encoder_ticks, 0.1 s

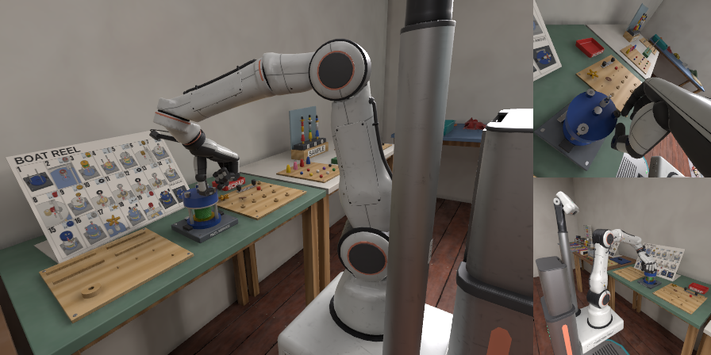R joints -19 3 101 -68 101 76, 545 22 117, 0 0 -100, 15 -99 0, 9, tips 25 44 154, 25 86 155, 9 62 105, -14 57 93, -30 56 84. Torso joints 365. Base. Camera -160 533 426, 66 -69 -30, -74 -67 -8
1837,2087,3203,1278,3195,2908,9,25,44,154,25,86,155,9,62,105,-14,57,93,-30,56,84,365,0,0,2048

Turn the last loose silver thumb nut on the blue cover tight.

1867,2094,3194,1281,3176,2891,9,25,45,154,25,87,156,9,62,105,-14,57,94,-30,56,85,365,0,0,2048
